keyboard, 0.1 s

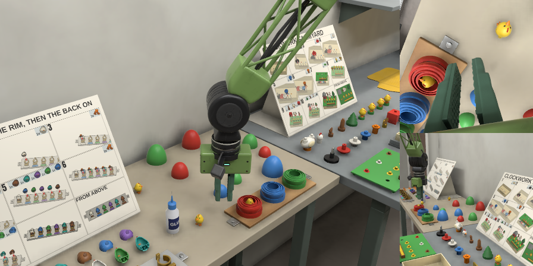R 63 643 885, 0 100 0, -100 0 -1, 16. Base. Camera 699, 1 47 88, 100 -1 0

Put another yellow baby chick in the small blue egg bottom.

> a7 s3 e4
